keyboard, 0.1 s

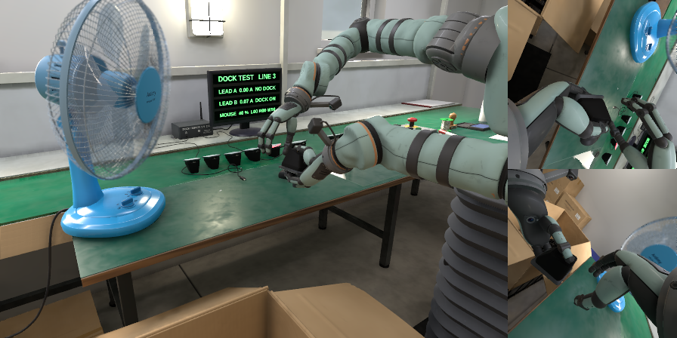R 49 210 721, -18 97 -17, -72 -25 -65, 48, tips 13 9 104, 18 69 106, 4 70 105. L 84 223 681, -36 -5 93, 30 -95 6, 38, tips 13 -14 105, 18 -65 105, 3 -65 105. Camera 1118, 0 33 94, 100 1 0

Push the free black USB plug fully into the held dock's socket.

R> x1 L> x14
